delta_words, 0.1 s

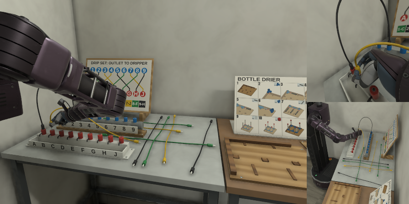R -470 332 831, -80 56 -24, -31 -3 95, 3, tips 14 28 90, 15 48 91, 5 38 53, -9 36 47, -18 35 43. Base. Camera 420, 0 27 96, 100 1 0

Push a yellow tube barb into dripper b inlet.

R down 8 away 1 tipaway 1 tipright 2 close 3t500505498i501494496m500500500r500500500l501499501 B500500500
